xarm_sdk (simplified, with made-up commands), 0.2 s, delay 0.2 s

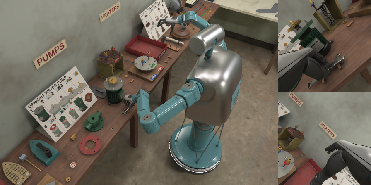R 543 -270 338, 41 9 -91, 89 19 42, 96, tips 15 -12 123, 21 106 124, 4 106 125. L 494 301 32, 6 0 -100, -100 0 -6, 8, tips 15 -35 124, 25 -58 126, 5 -58 126. Base. Camera -139 1165 1347, 36 -57 -74, -84 -54 0
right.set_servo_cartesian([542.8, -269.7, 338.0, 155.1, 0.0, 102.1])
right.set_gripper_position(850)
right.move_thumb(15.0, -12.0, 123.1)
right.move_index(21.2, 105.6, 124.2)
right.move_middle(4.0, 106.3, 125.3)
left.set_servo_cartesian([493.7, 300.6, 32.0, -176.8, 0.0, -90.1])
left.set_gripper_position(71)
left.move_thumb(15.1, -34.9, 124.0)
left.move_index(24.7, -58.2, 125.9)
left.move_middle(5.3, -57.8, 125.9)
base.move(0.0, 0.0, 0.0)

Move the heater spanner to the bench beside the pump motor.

right.set_servo_cartesian([542.4, -269.6, 338.4, 155.1, 0.0, 102.1])
left.set_servo_cartesian([495.6, 301.1, 20.8, -176.7, 0.1, -90.1])
left.set_gripper_position(0)
left.move_thumb(16.8, -56.5, 115.3)
left.move_index(22.1, -47.9, 122.0)
left.move_middle(5.3, -47.5, 120.4)
base.move(0.0, -0.2, 0.0)
